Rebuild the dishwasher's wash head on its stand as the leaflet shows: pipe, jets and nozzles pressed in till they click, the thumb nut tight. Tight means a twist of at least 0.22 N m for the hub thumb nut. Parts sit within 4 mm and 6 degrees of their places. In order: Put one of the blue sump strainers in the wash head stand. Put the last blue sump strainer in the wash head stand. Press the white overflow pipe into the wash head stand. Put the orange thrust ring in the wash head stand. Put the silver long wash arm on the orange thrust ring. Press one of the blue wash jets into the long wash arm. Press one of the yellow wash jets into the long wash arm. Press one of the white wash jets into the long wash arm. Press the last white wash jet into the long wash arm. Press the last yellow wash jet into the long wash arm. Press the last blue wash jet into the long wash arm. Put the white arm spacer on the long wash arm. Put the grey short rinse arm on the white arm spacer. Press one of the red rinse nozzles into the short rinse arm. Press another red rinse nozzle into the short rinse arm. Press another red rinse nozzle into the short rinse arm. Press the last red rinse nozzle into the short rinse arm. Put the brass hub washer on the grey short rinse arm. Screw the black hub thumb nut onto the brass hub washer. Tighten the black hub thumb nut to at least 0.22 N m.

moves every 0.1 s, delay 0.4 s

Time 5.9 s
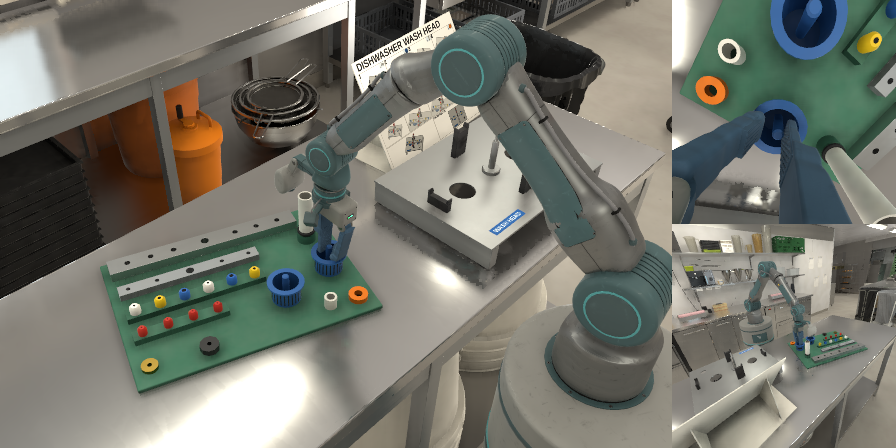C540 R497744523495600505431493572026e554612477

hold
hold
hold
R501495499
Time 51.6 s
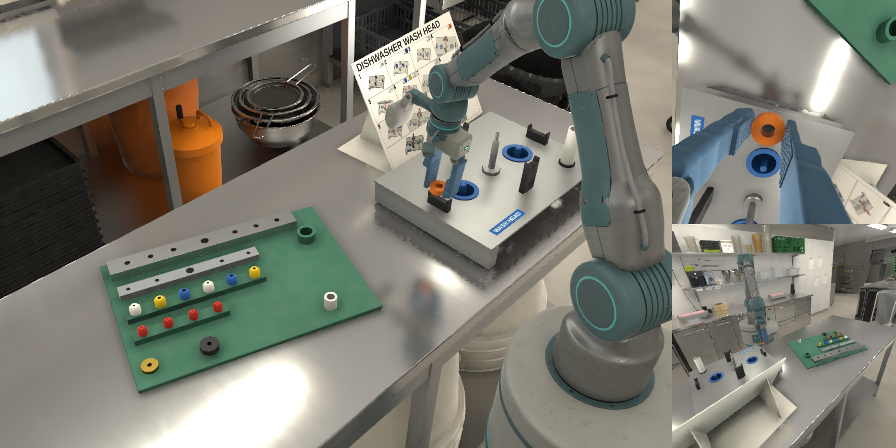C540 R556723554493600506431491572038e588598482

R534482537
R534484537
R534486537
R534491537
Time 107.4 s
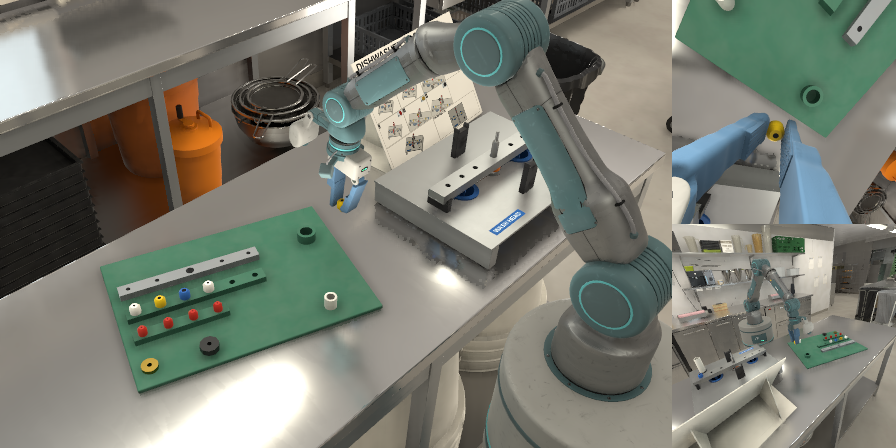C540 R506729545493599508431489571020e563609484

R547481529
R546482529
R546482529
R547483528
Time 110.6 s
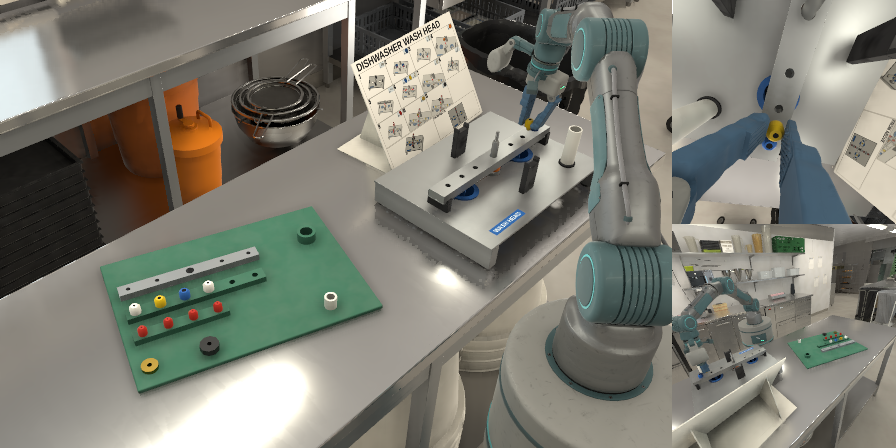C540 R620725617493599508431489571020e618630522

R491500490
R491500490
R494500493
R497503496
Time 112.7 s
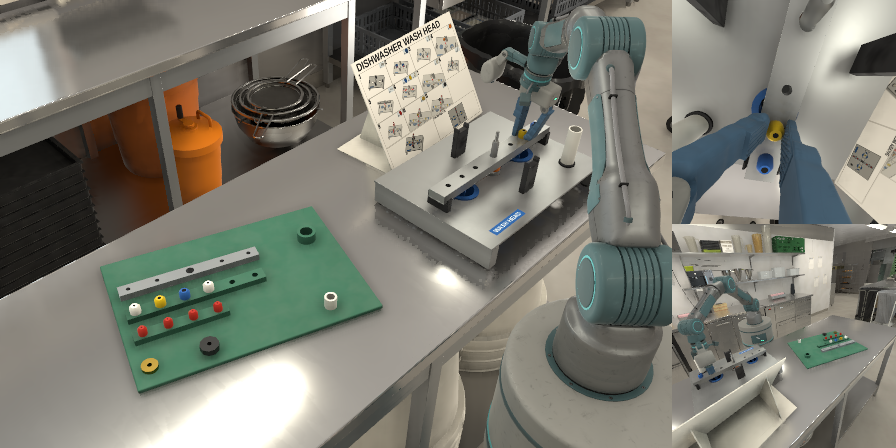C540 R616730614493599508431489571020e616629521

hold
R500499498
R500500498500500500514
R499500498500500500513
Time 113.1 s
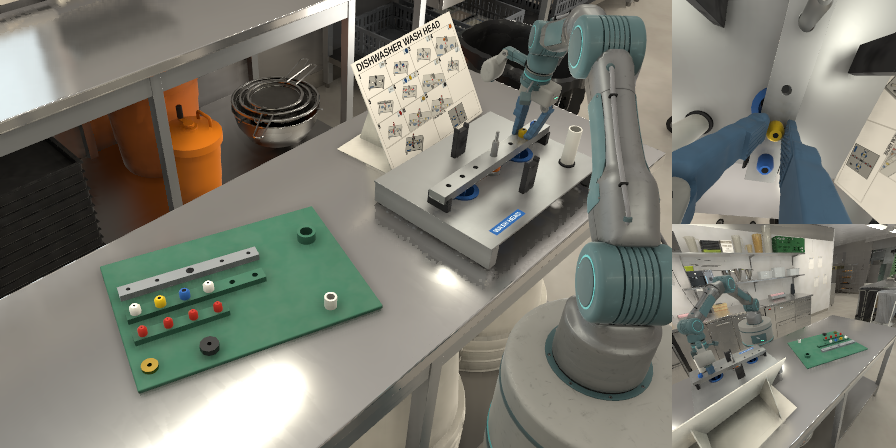C540 R616730614493599508431489571020e616629521

hold
hold
R500498499
R499490499
R497479499
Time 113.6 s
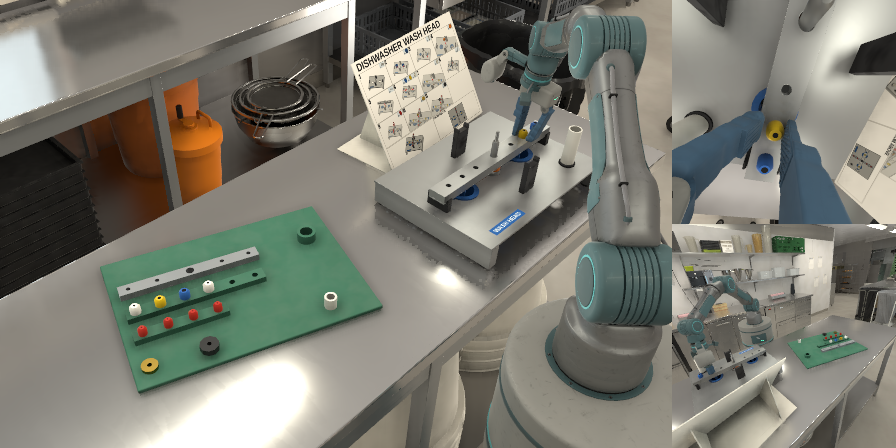C540 R616730614493599508431489572033e616629521

R493468497
R488463492
R478463485
R468468478
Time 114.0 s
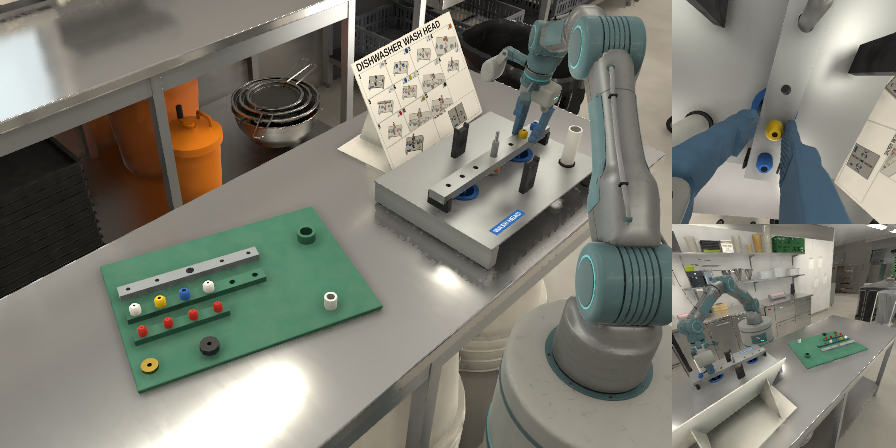C540 R616729614493599508431489572033e616629521

R459477474
R455484472
R454490470
R454493470
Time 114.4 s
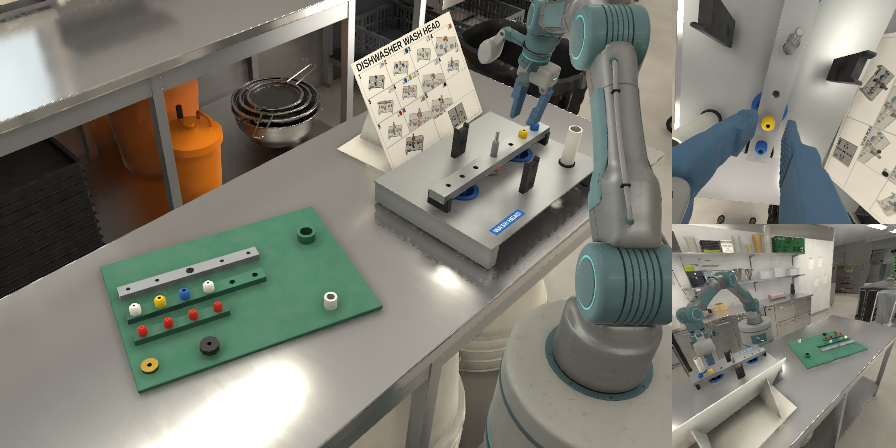C540 R611715612493599508431489571033e613621515

R454497470
R453499470
R453501470
R453502470
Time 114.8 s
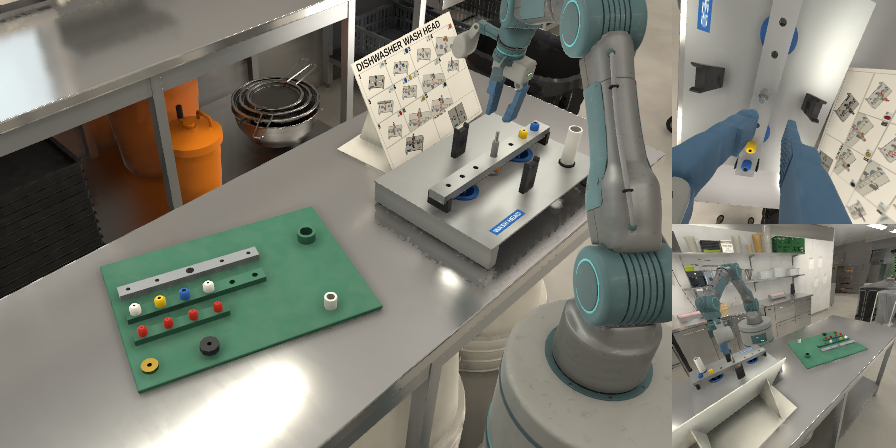C540 R592708601493599508431489572033e605610506

R454503470
R454504470
R454506470
R454506470
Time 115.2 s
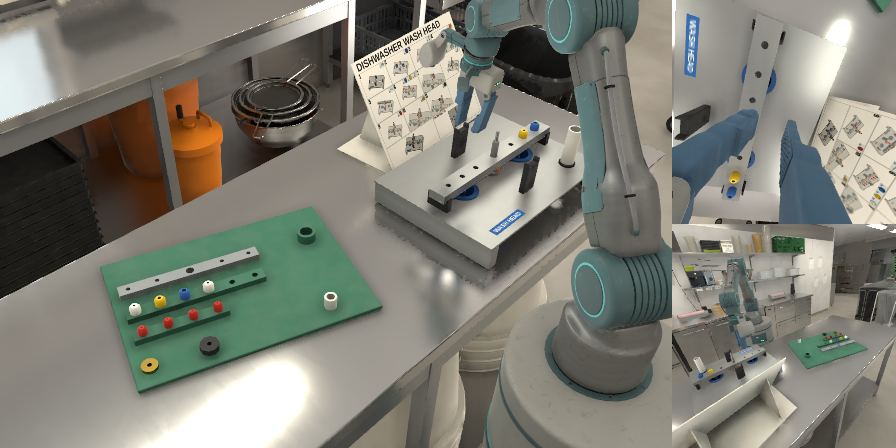C540 R572708589493599508431489572033e597605498

R454507471
R455508470
R455509471
R455508471
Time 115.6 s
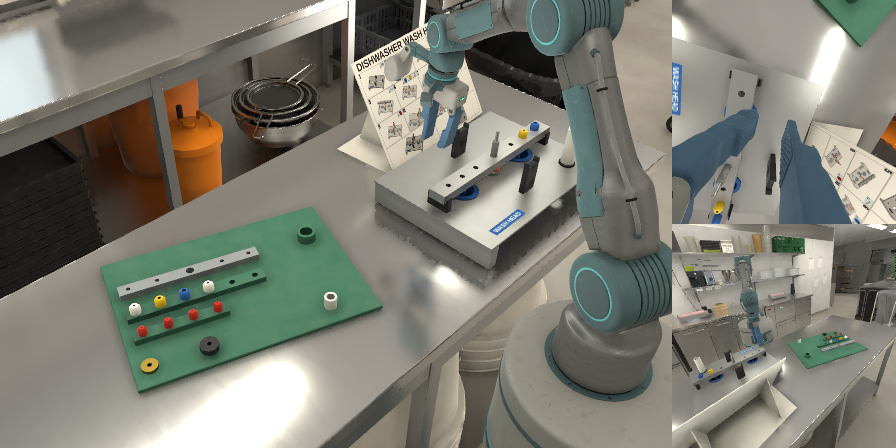C540 R555710578493599508431489572033e588602492

R455509471
R455510471
R455510471
R456510471
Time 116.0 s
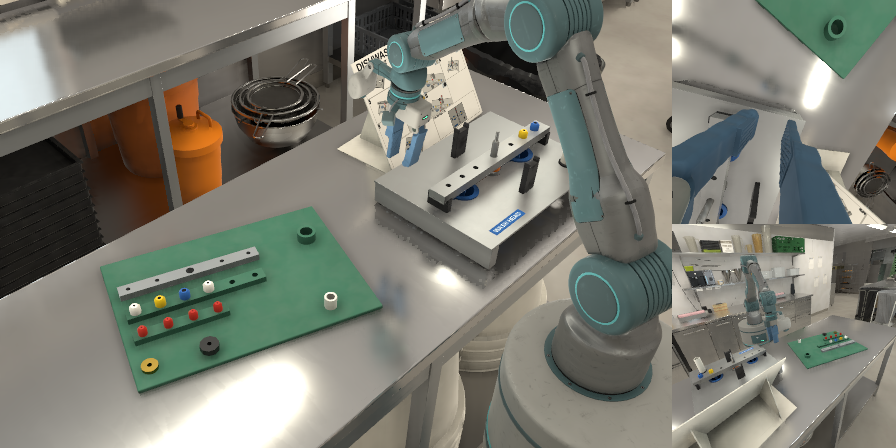C540 R535713566493599508431489572033e579602488

R456510472
R456511472
R456512472
R456512471
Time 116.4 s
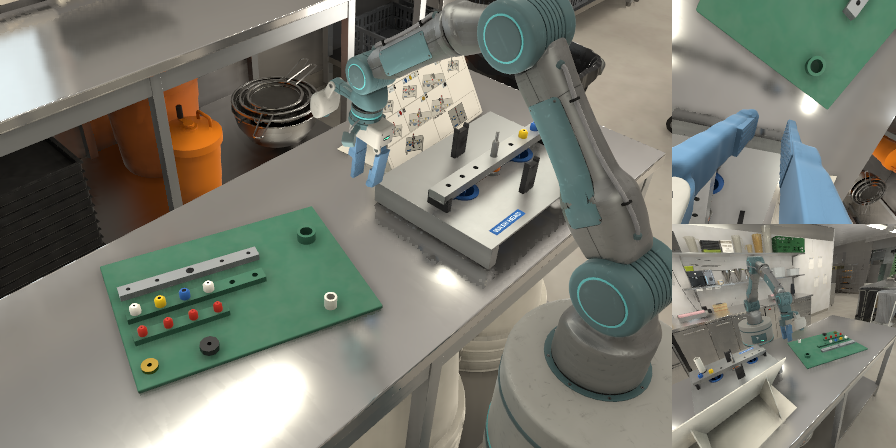C540 R513719552493599508431490572033e569605485

R456511471
R457512472
R457513472
R457513472
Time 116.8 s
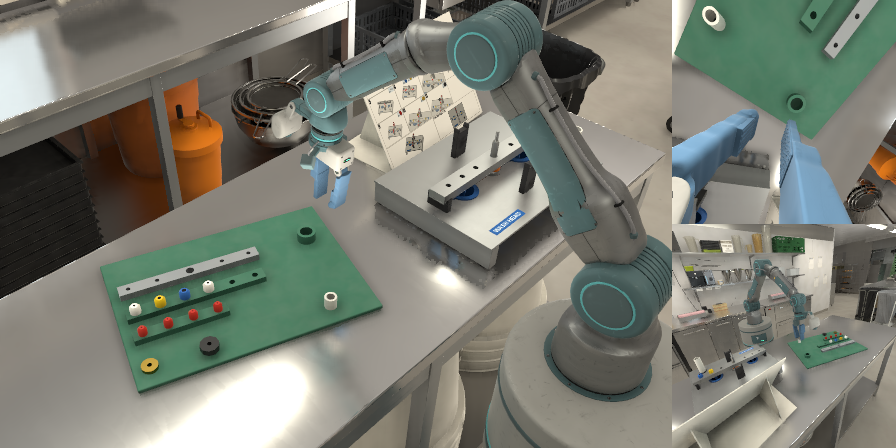C540 R495723542493599508431490572033e558610482

R457512472
R457512472
R456513472
R457514473
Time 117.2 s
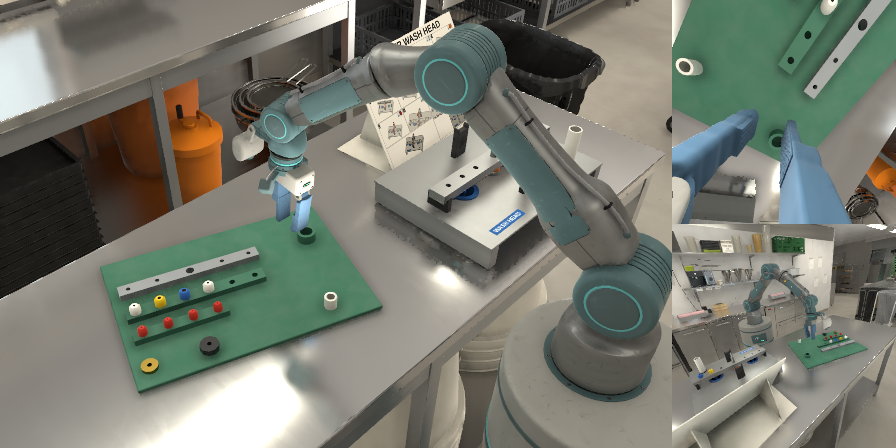C540 R473730529493599508431490572033e547618478

R461513475
R465511478
R474507483500500501500
R484504488
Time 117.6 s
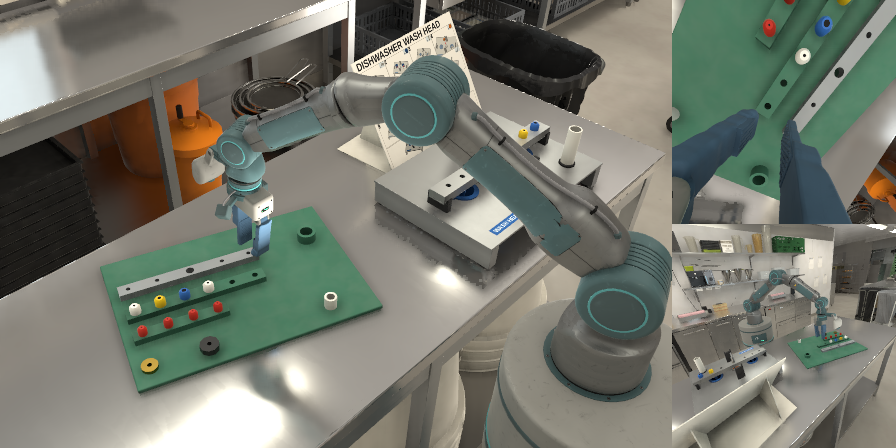C540 R457735519493599508431490572033e535629473

R492501493
R496500496
hold
hold
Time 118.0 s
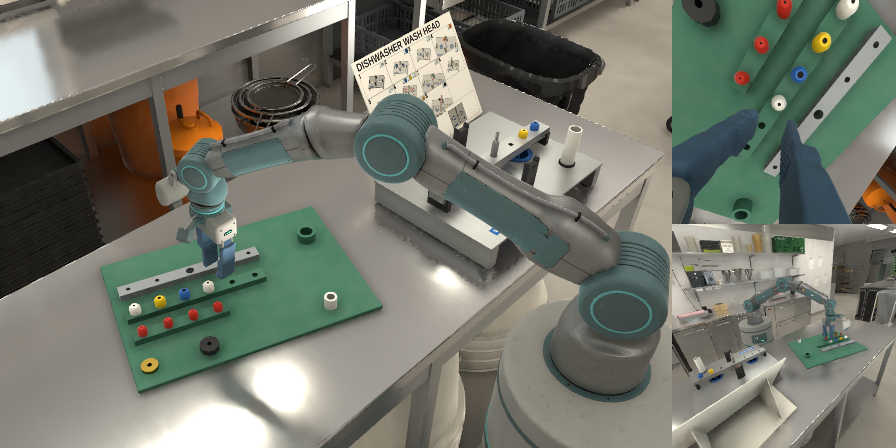C540 R440741509493599508431490572033e525642469

hold
hold
hold
hold
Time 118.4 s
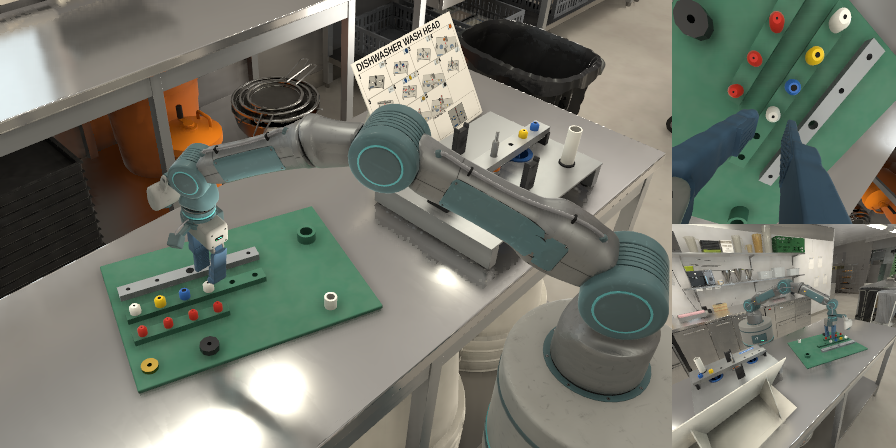C540 R436742506493599508431490572033e524644468

R503498501
R504498501
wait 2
R499506497
R497514495
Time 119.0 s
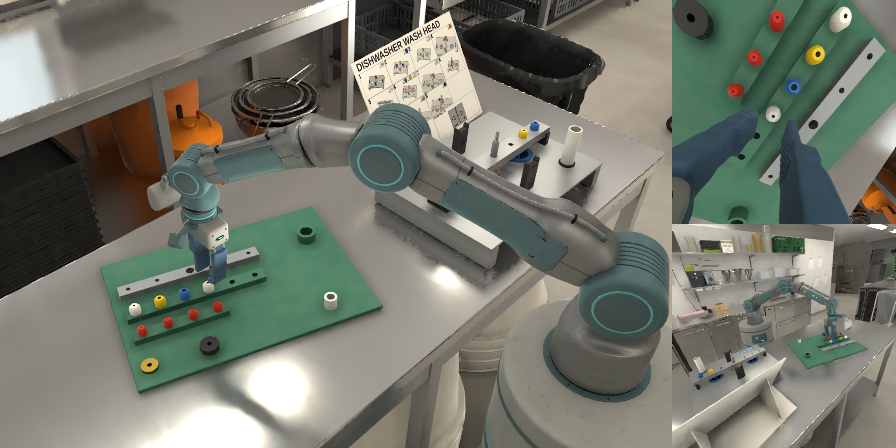C540 R436742506493599508431490572033e524644469

R498518495
R500516496
R502512497
R503509497
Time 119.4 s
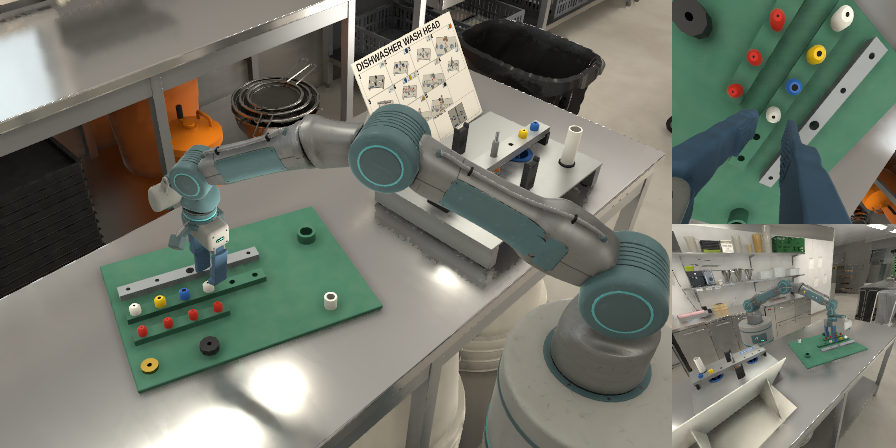C540 R436744506493599507431490572033e524644469

hold
hold
hold
R502498500500500500467
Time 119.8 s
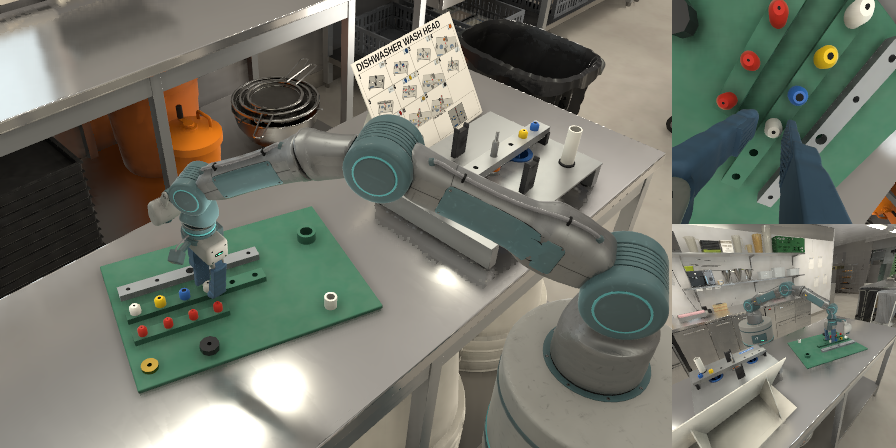C540 R435751505493599508431490572033e522649468

hold
hold
hold
hold
hold
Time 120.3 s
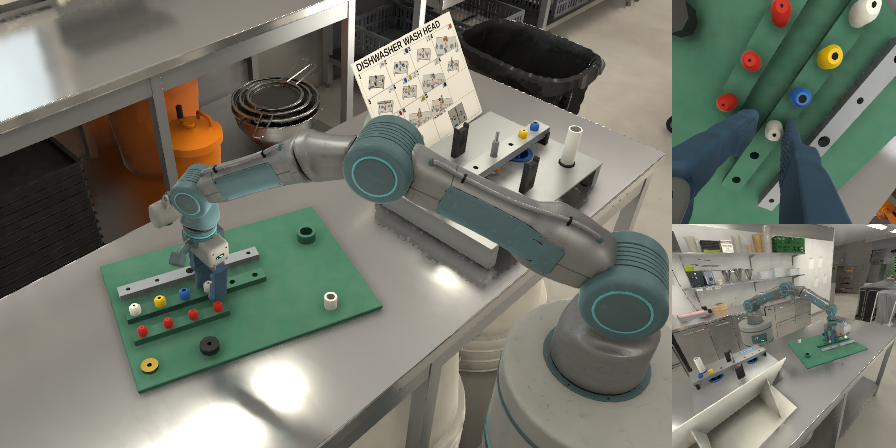C540 R435752504493599507431490572033e522649468

R501496499
R501490499
R501486499
R502485499
R502489500
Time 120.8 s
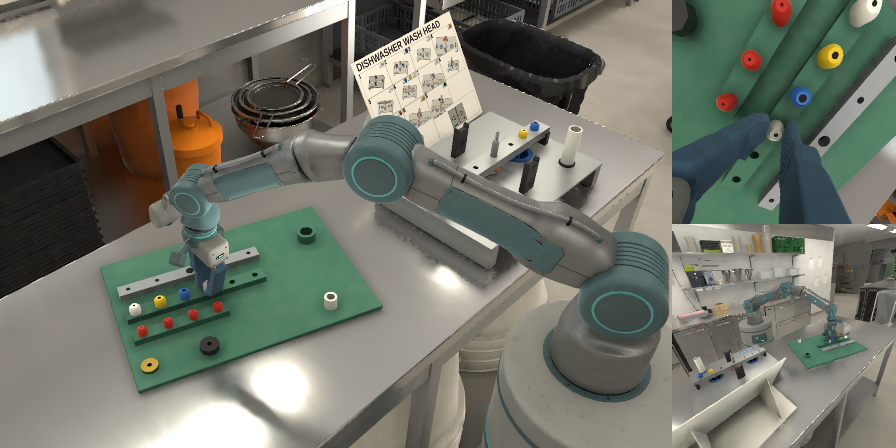C540 R435752504493599507431490572020e522649468

R502494500
hold
hold
R509494504
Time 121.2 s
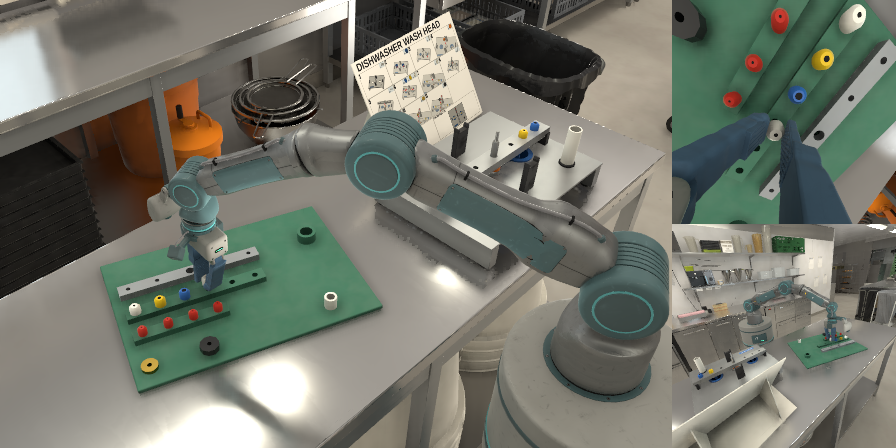C540 R435748504493599508431490572020e522647468

R519490509
R530484516
R537482521
R542479525
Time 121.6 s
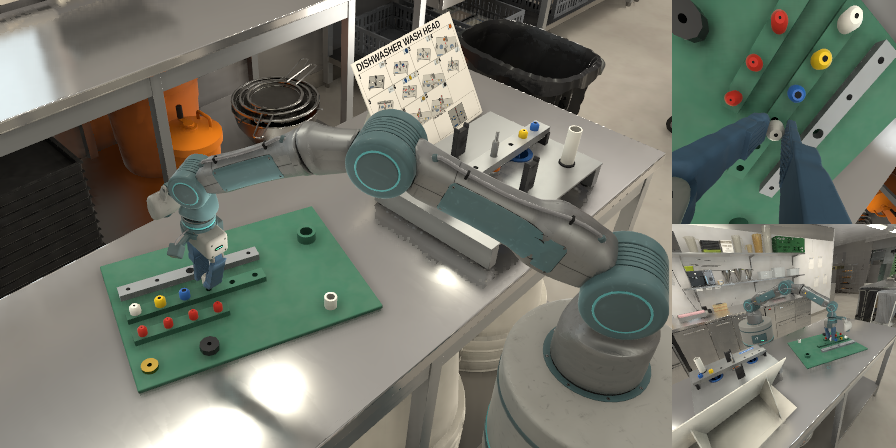C540 R435747504493599507431490572020e523646468

R545479526
R546479526
R546480525
R546480526
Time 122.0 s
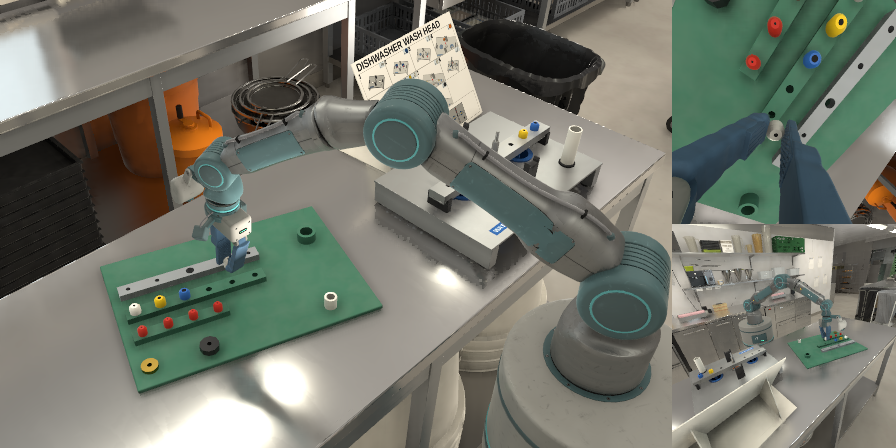C540 R448741512492599508431489572020e529635471

R546480526
R546480527501500500500
R546481526
R546482526
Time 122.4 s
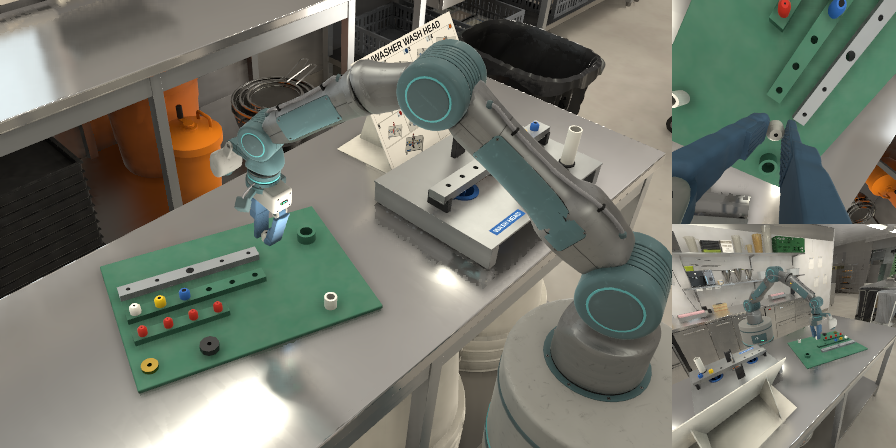C540 R465733522492599508431489572020e541621475

R546482527
R546482527
R546482527
R547483526
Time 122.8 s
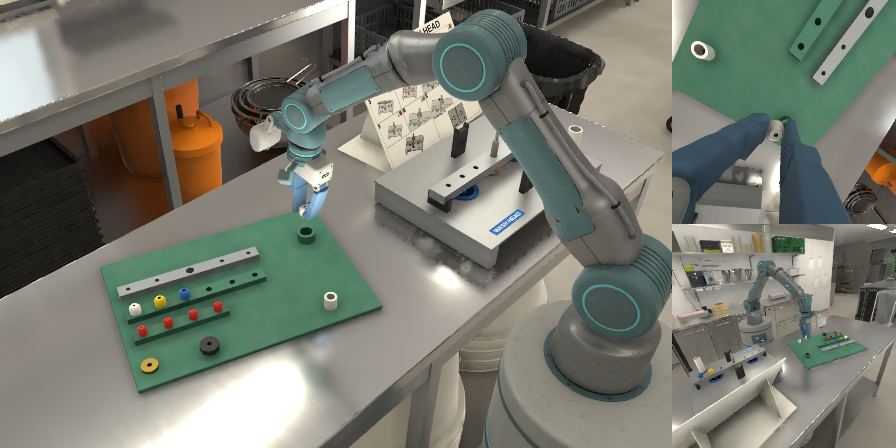C540 R487725535491599508431488571020e554611478

R547484527
R547485527
R546484527
R547485527
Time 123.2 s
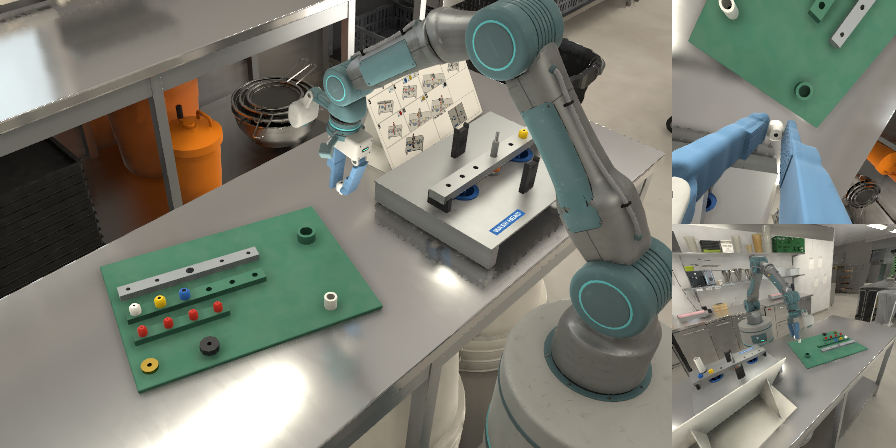C540 R506718546492599508431488571020e566605481

R547486527
R547487527
R547488527
R547488527
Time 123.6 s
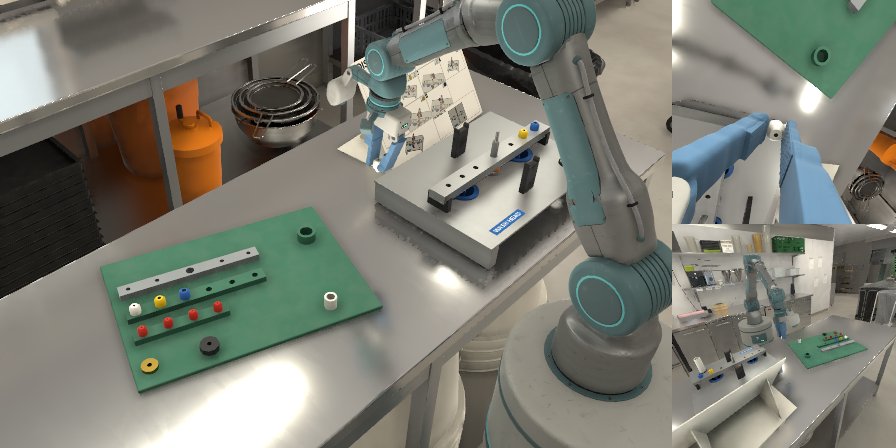C540 R526712558492599508431488571020e577601484

R547489527501501500500
R547490527
R547492527500500500500
R547494528
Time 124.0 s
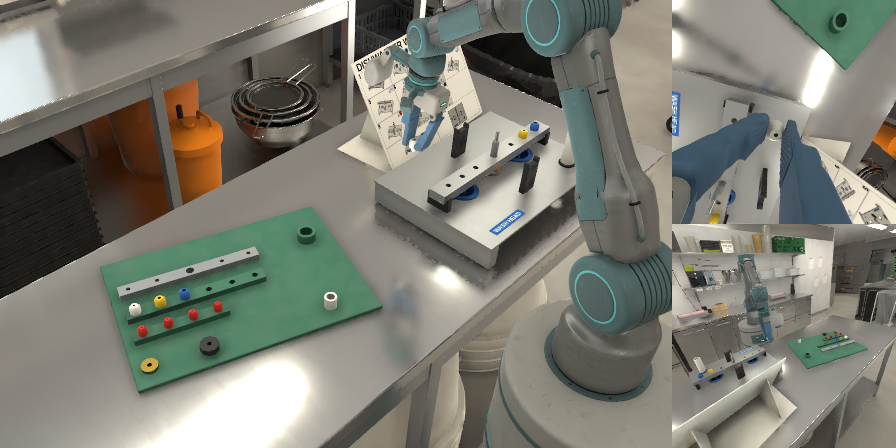C540 R546707570492599508431488571020e586599487

R547495528
R547496527
R547499527501500500500
R547503527
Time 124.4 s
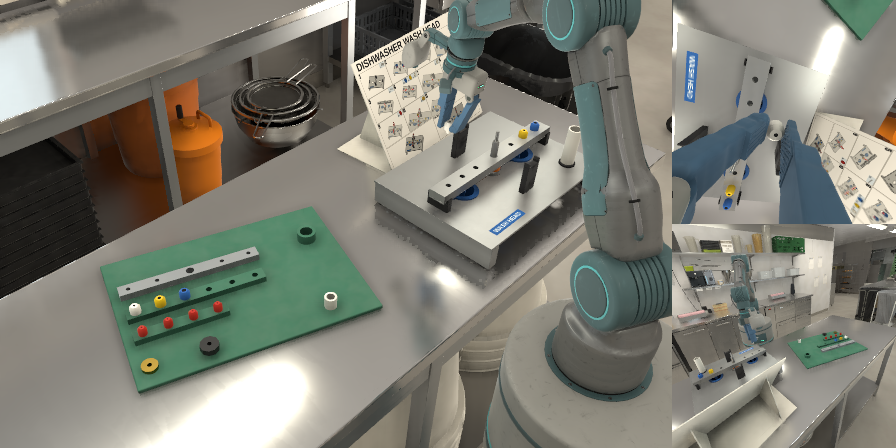C540 R563703580491599509431488572020e594600491

R546508527
R544514526
R542520524
R535528519
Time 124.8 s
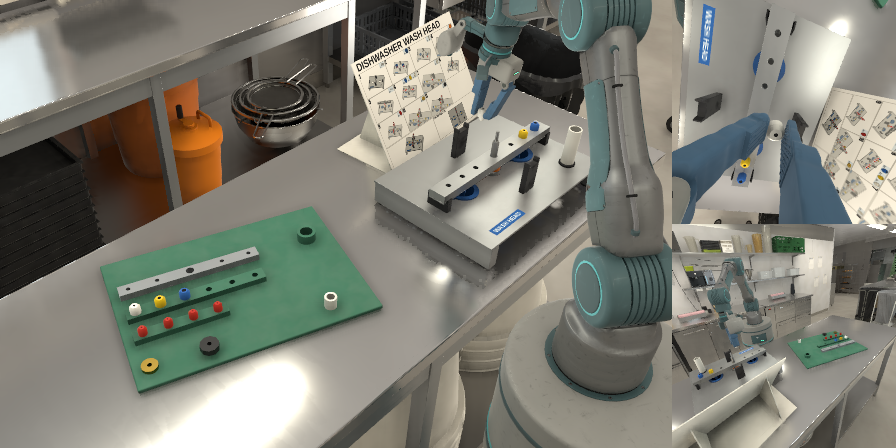C540 R586703594491599509431487571020e602604499

R526534514
R514532508
R506525503
R501515499
